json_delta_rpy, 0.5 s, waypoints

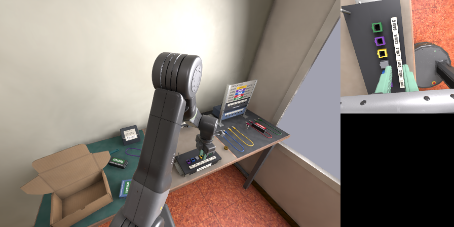R 289 -400 102, 0 0 -100, -100 4 0, 21. Base. Camera -89 -38 731, 75 -33 -57, -40 -92 0

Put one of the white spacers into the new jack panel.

{"arm": {"position": {"x": 51.6, "y": 94.2, "z": 12.2}, "rotation": {"roll": -0.1, "pitch": 0.2, "yaw": -38.6}, "grip": 0.23}, "base": {"forward": 0.0, "left": -0.2, "turn_left": 0.0}}
